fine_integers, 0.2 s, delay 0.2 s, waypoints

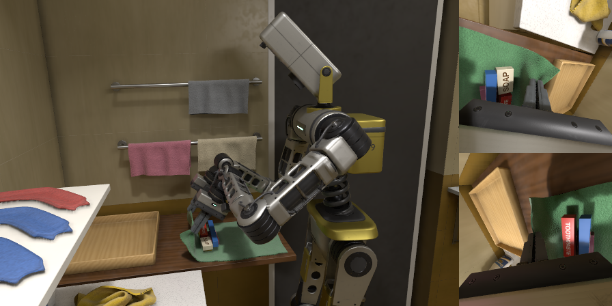R 482 -121 103, 60 9 -79, -79 -11 -61, 2. L 458 24 91, 57 9 -82, 81 11 58, 2. Base. Camera 361 1012 571, -2 -97 -23, -100 3 -3
48223,-12069,10277,-19580,16941,-5731,224,45759,2416,9104,17474,20142,6473,249,0,0,0

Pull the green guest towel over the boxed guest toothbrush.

43460,-12747,10256,-19854,17177,-5447,0,41997,1854,9231,17162,19758,7031,0,-58,-1,0
